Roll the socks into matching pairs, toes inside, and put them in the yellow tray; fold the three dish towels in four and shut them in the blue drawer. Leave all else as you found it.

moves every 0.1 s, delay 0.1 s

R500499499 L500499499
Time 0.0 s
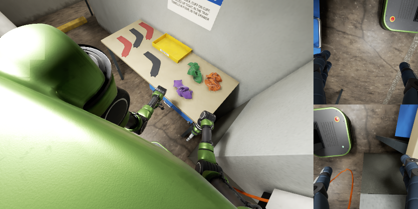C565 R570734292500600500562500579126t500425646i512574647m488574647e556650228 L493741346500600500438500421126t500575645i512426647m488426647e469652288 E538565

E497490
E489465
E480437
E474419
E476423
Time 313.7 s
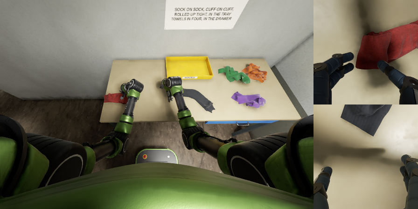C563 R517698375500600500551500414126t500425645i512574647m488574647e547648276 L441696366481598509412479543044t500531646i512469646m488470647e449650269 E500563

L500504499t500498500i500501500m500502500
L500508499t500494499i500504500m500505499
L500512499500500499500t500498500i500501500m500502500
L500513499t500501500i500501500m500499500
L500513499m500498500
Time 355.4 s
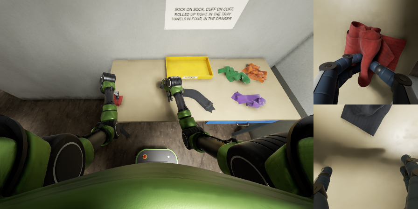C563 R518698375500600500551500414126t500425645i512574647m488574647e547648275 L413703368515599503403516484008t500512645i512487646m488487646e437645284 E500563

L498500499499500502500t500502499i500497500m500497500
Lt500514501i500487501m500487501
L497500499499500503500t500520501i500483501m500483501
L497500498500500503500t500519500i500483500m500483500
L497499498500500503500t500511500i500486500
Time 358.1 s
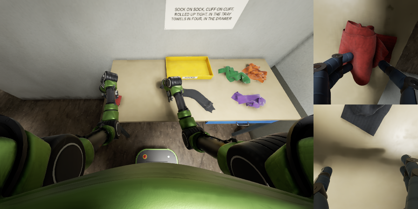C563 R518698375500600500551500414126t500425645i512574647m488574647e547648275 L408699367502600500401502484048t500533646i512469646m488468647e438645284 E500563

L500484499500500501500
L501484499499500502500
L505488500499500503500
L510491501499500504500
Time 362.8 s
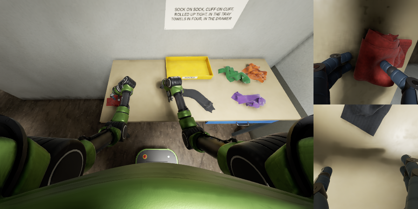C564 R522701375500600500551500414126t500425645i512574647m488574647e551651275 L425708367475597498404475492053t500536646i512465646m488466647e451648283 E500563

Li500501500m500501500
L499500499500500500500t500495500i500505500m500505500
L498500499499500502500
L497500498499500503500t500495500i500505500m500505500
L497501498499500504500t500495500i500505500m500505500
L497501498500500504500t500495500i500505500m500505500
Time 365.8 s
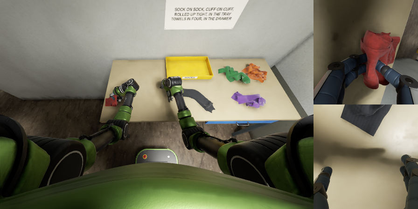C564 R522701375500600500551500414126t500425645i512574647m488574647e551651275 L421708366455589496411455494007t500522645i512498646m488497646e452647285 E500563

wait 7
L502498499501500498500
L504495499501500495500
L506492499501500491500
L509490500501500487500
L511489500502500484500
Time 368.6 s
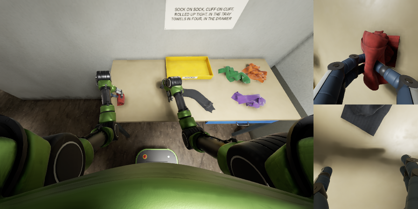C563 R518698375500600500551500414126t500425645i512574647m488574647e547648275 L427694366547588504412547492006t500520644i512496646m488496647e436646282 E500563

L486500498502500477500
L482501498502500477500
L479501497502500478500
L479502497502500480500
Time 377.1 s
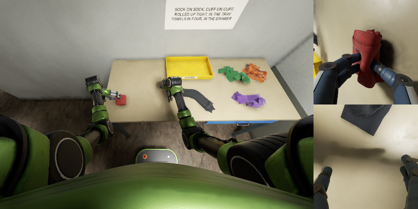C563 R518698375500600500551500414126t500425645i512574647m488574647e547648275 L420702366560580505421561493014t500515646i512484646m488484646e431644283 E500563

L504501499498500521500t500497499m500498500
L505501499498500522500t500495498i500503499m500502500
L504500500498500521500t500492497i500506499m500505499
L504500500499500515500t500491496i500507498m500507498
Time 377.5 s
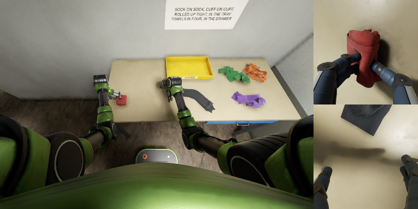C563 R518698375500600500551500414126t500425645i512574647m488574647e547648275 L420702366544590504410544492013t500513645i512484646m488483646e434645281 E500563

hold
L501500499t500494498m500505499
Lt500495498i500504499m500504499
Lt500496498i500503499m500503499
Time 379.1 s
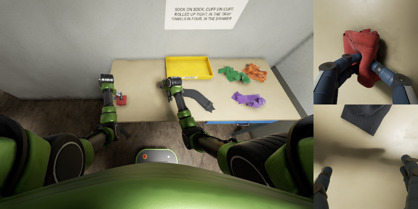C563 R518698375500600500551500414126t500425645i512574647m488574647e547648275 L421703366532595503405532492011t500513646i512485647m488484647e437646281 E500563

L498500499500500505500t500517500i500485500m500486500
L498500499500500505500t500519500i500484500m500485500
L498500499499500505500i500486500m500486500
L497499498499500505500i500489500m500493500
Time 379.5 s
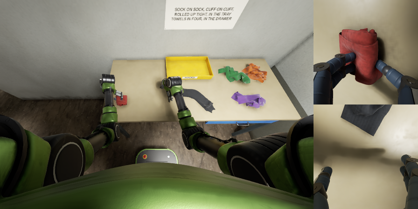C563 R518698375500600500551500414126t500425645i512574647m488574647e547648275 L420703366527596502404527492041t500530646i512471647m488471647e437646281 E500563

L497499498499500505500i500496500
L497499499500500505500i500501500
L497499499500500505500i500502500
L497499499500500505500
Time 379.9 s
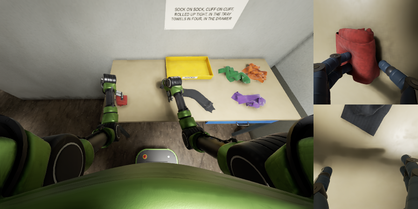C563 R518698375500600500551500414126t500425645i512574647m488574647e547648275 L419703366522598502403522492050t500534646i512466647m488467647e438646281 E500563

L497499499500500505500i500501500
L497499499500500505500
L497499499500500505500
L497498499500500505500i500502500
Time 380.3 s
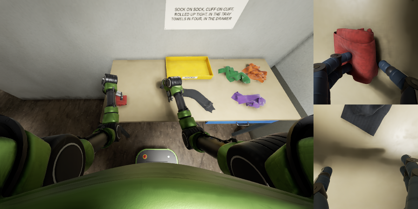C563 R518698375500600500551500414126t500425645i512574647m488574647e547648275 L417703366517599501402517492050t500534646i512466647m488467647e439646281 E500563

L497498499499500505500m500501500
L497498499499500505500
L498499499500500504500
hold
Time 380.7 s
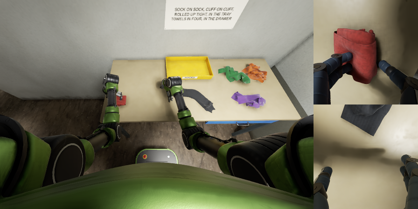C563 R518698375500600500551500414126t500425645i512574647m488574647e547648275 L416703366512599501401512492049t500534646i512467647m488467647e439646281 E500563

hold
hold
hold
L501494499500500501500t500508500i500491500m500491500
L501489499499500502500t500517500i500480500m500480500
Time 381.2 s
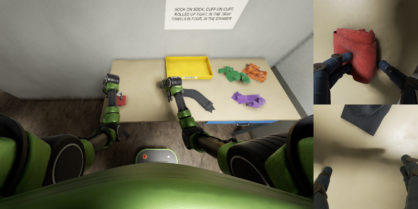C563 R518698375500600500551500414126t500425645i512574647m488574647e547648275 L416703366510599501401510492050t500534646i512467647m488467647e439646280 E500563

L501485499499500503500t500517500i500476499m500477499
L501483499499500504500i500486499m500487499
L501482499500500504500i500496500m500497500
L501482499500500504500i500502500
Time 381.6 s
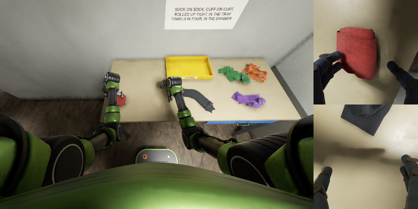C563 R518698375500600500551500414126t500425645i512574647m488574647e547648275 L416699366507600500401507492087t500551646i512446646m488447646e440646281 E500563

L501483499500500503500
L501483499500500503500m500501500
L502487499
L503491499500500502500
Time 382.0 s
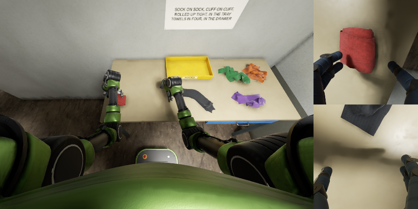C563 R518698375500600500551500414126t500425645i512574647m488574647e547648275 L416693365504600500400504492086t500552646i512448646m488449647e440646281 E500563

L504495499
L504497499
L504498499500500501500
L504498500
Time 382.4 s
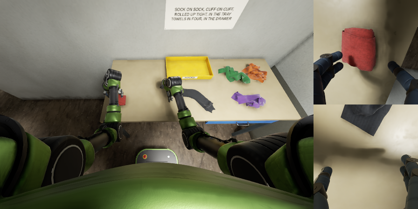C563 R518698375500600500551500414126t500425645i512574647m488574647e547648275 L417692366502600500400502492086t500552646i512448646m488449647e441646281 E500563

L505497500
L505497500
L505497499500500501500
L505497499
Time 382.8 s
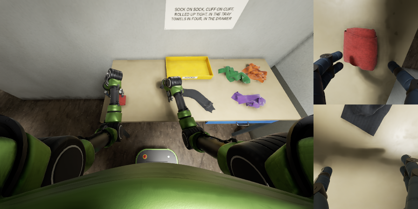C563 R518698375500600500551500414126t500425645i512574647m488574647e547648275 L418691366502600500400502492086t500552646i512448646m488449647e441646281 E500563

L505497499
L504498499
L504498499
L504497499500500501500
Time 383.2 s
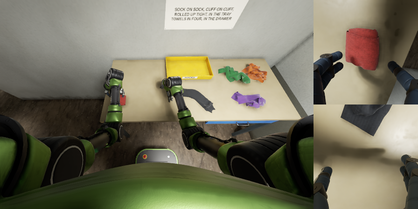C563 R518698375500600500551500414126t500425645i512574647m488574647e547648275 L420691366501600500400501492086t500552646i512448646m488449647e442646281 E500563

L505497500
L505497500
hold
hold
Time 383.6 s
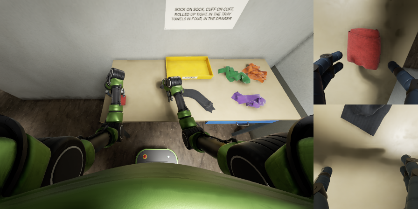C563 R518698375500600500551500414126t500425645i512574647m488574647e547648275 L421690366500600500400500492086t500552646i512448646m488449647e443646282 E500563

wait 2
L502500494t500509500i500492500m500492500
L503501490
L504502490
L504503493
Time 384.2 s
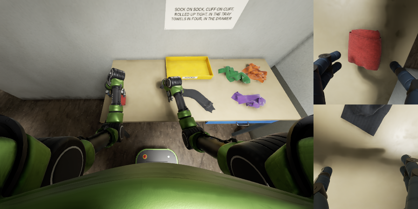C563 R518698375500600500551500414126t500425645i512574647m488574647e547648275 L422690365500600500400500492097t500558646i512443647m488444647e443646281 E500563

L504503497
L504503499
L504503499
L503503499
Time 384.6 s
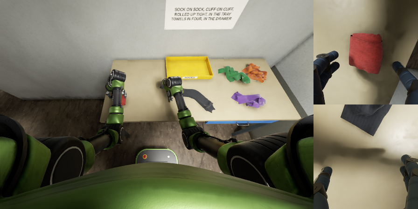C563 R518698375500600500551500414126t500425645i512574647m488574647e547648276 L423691364500600500400500492102t500560646i512441646m488441647e443647279 E500563

L502502499
hold
hold
hold
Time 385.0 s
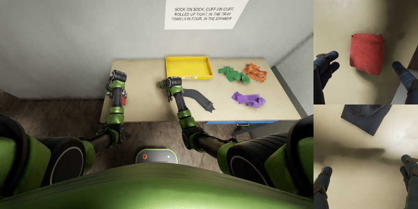C563 R518698375500600500551500414126t500425645i512574647m488574647e547648275 L423692364500600500400500492102t500560646i512441646m488441647e443647279 E500563

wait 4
L500504499
L500509499
L500514499
L500516499
L501517499
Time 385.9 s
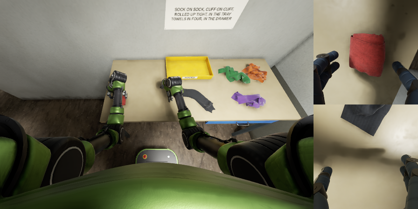C563 R518698375500600500551500414126t500425645i512574647m488574647e547648275 L423695364500600500400500492102t500560646i512441646m488441647e443647279 E500563

L501517499500500501500
L501517499
L500517499
L500517499
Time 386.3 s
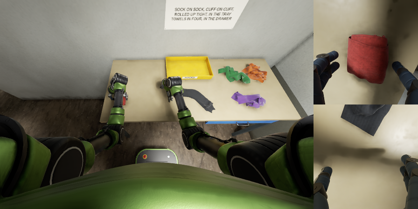C563 R518698375500600500551500414126t500425645i512574647m488574647e547648275 L423700364500600500400500492102t500560646i512441646m488441647e443647279 E500563

L500516499
L500511499
hold
hold
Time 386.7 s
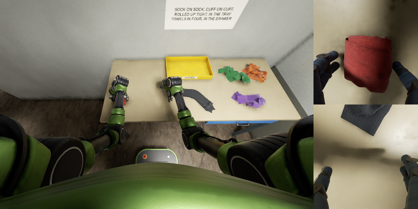C563 R518698375500600500551500414126t500425645i512574647m488574647e547648275 L423705364499600500400499492102t500560646i512441646m488441647e443647279 E500563

hold
L501500499
hold
Lt500496500i500505500m500504500
L500499499t500489500i500512500m500511500
L500499499500500501500t500489500i500513500m500512500
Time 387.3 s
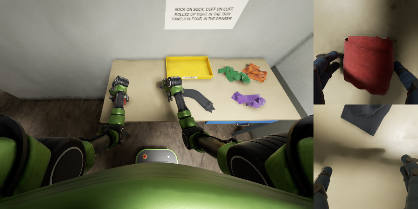C563 R518698375500600500551500414126t500425645i512574647m488574647e547648275 L423706364499600500400499492101t500560646i512441646m488442647e443647279 E500563

Lt500489500i500512500m500512500
Lt500489500i500512500m500512500
Lt500488500i500512500m500512500
Lt500488500i500512500m500512500
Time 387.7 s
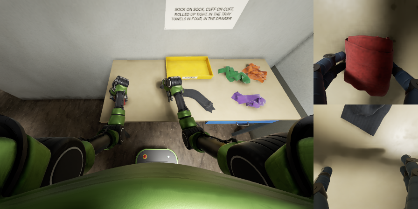C563 R518698375500600500551500414126t500425645i512574647m488574647e547648275 L423706364499600500400498492073t500547646i512456646m488456647e444647279 E500563

Lt500488500i500512500m500512500
Lt500488500i500512500m500512500
Lt500488500i500512500m500512500
Lt500495499i500503499m500504499
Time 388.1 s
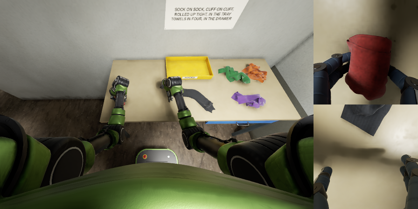C563 R518698375500600500551500414126t500425645i512574647m488574647e547648275 L423706364498600500400498492046t500533646i512470647m488469647e444647279 E500563

Lt500486495i500511497m500511497
Lt500477492i500517495m500518495
L500499499t500477491i500519495m500519494
Lt500483494
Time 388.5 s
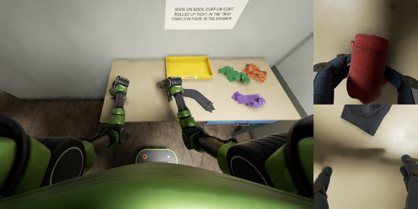C563 R518698375500600500551500414126t500425645i512574647m488574647e547648275 L423706364498600500400498492021t500519643i512480645m488481645e444647279 E500563

Lt500489496i500510497m500510497
L501499499500500501500t500493499i500506499m500506499
Lt500497500i500504500m500504500
L501499499t500499500i500502500m500502500
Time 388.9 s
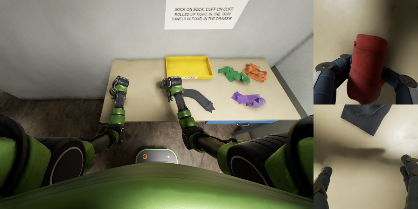C563 R518698375500600500551500414126t500425645i512574647m488574647e547648275 L423706364498600500400498492015t500516643i512483645m488483645e444647279 E500563

Lt500499500i500502500m500502500
L500499499t500500501i500501500m500501500
Lt500500501i500500501m500500501
Lt500500501
hold
Lt500499500i500501500m500501500
Lt500499500
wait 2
Lt500499500
L500500499500500501500
hold
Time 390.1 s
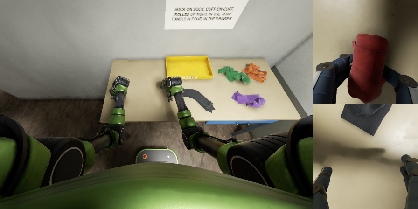C563 R518698375500600500551500414126t500425645i512574647m488574647e547648275 L423706364498600500400498492022t500521646i512481647m488481647e444647279 E500563

hold
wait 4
L501498499
L501496499
L501493499
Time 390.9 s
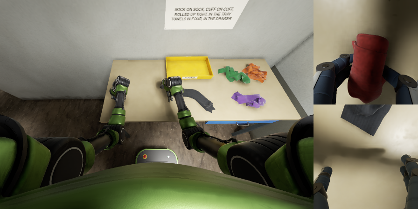C563 R518698375500600500551500414126t500425645i512574647m488574647e547648275 L423706364497600500400497492022t500521646i512481647m488481647e444647279 E500563

L500492499
L500490499i500501500
L500489499
L500488499
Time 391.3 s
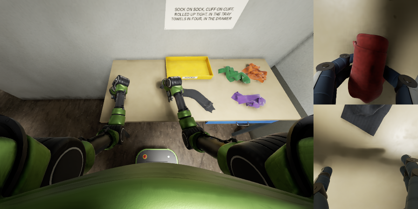C563 R518698375500600500551500414126t500425645i512574647m488574647e547648275 L423704364497600499400497492023t500521646i512481647m488481647e444647279 E500563

L500489499
L500490499
L500492499
hold
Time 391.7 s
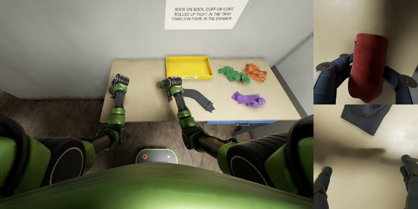C563 R518698375500600500551500414126t500425645i512574647m488574647e547648275 L423700364497600500400497492023t500521646i512481647m488481647e444647279 E500563

hold
hold
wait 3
R502494498 L501493500
R503488497 L502486500
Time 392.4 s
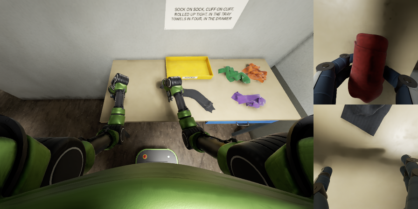C563 R518698375500600500551500414126t500425645i512574647m488574647e547648275 L423700364497600499400497492023t500521646i512481647m488481647e444647279 E500563

R506480495 L503477500
R509474493 L504470500
R513470491 L504466500
R515469489 L505464501
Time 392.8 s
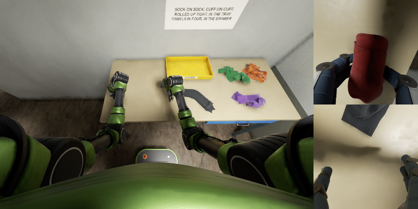C563 R519693374500600500551500414126t500425645i512574647m488574647e548648275 L424694364497600500400497492023t500521646i512481647m488481647e444647279 E500563

R518471488 L506466502
R520475486 L507470503
R523480485500499500500 L507474504501500500500
R525483483500498500500 L507477505503500499500
